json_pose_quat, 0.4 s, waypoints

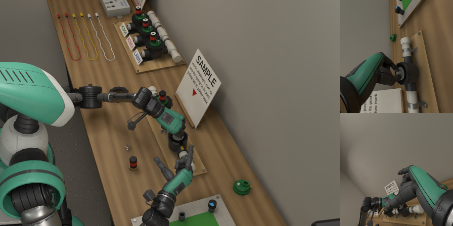R 533 -197 264, 9 99 7, 94 -10 33, 71, tips 15 -12 123, 15 105 124, 6 43 75, -10 40 66, -21 39 60. L 623 38 91, 42 27 -87, -54 84 0, 0, tips 15 -36 125, 16 -58 126, 7 -44 65, -10 -43 58, -21 -41 52. Base. Camera 230 -1069 1317, 22 69 -69, 96 -28 3
{"right": {"position": [0.533, -0.197, 0.264], "rotation": [0.396, -0.418, -0.541, -0.613], "gripper": 0.071, "thumb": [0.015, -0.012, 0.123], "index": [0.015, 0.105, 0.124], "middle": [0.006, 0.043, 0.075], "ring": [-0.010, 0.040, 0.066], "little": [-0.021, 0.039, 0.060]}, "left": {"position": [0.623, 0.038, 0.091], "rotation": [0.248, -0.270, 0.927, 0.073], "gripper": 0.000, "thumb": [0.015, -0.036, 0.125], "index": [0.016, -0.058, 0.126], "middle": [0.007, -0.044, 0.065], "ring": [-0.010, -0.043, 0.058], "little": [-0.021, -0.041, 0.052]}, "base": [0.000, 0.000, 0.000]}

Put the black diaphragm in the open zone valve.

{"right": {"index": [0.016, 0.106, 0.124], "middle": [0.006, 0.044, 0.075], "ring": [-0.009, 0.040, 0.066], "little": [-0.021, 0.038, 0.060]}, "left": {"position": [0.624, 0.039, 0.087], "thumb": [0.015, -0.038, 0.125], "index": [0.016, -0.056, 0.126], "middle": [0.007, -0.045, 0.064]}}
